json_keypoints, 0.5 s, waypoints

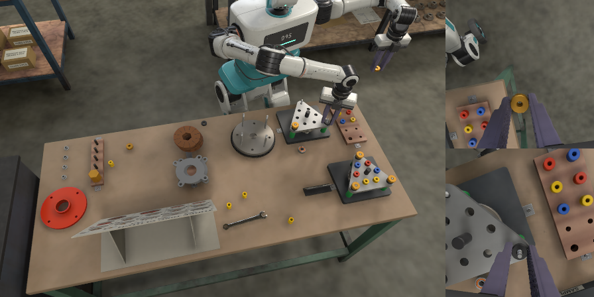R 441 67 94, 0 0 -100, 69 72 0, 25. L 340 380 175, 0 0 -100, 31 95 0, 29. Base. Camera 980 -695 1157, -48 24 -84, 44 90 0
{"right": {"points": [441.2, 66.9, 213.6, 425.1, 51.2, 93.6, 456.1, 83.4, 93.5]}, "left": {"points": [339.4, 380.5, 294.6, 347.2, 403.5, 174.6, 331.9, 357.4, 174.6]}, "base": [0.0, 0.0, 0.000]}

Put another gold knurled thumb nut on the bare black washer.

{"right": {"points": [441.7, 66.4, 214.3, 420.3, 45.6, 94.3, 462.2, 88.2, 94.3]}, "left": {"points": [340.4, 378.4, 294.4, 343.7, 387.9, 174.4, 337.4, 368.9, 174.4]}}
